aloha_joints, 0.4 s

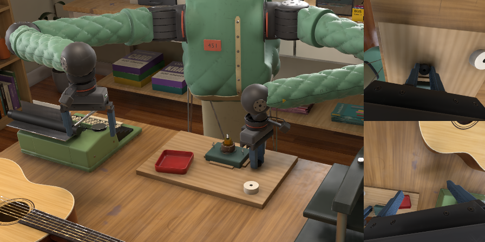R joints 103 49 -91 93 -81 99 -135, 833 -305 232, 0 0 -100, 0 -100 0, 110. L joints 91 45 -95 119 88 -86 134, 660 130 32, 0 0 -100, 86 -50 0, 25. Torso joints 489. Camera 2103 184 949, -87 -16 -47, -15 99 -7
[1.593, 0.787, -1.660, 2.080, 1.540, -1.494, 2.336, 0.23, 1.802, 0.849, -1.583, 1.616, -1.416, 1.720, -2.365, 1.00, 0.489]

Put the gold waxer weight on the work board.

[1.591, 0.786, -1.661, 2.079, 1.538, -1.494, 2.337, 0.33, 1.802, 0.849, -1.583, 1.615, -1.416, 1.720, -2.365, 1.00, 0.489]
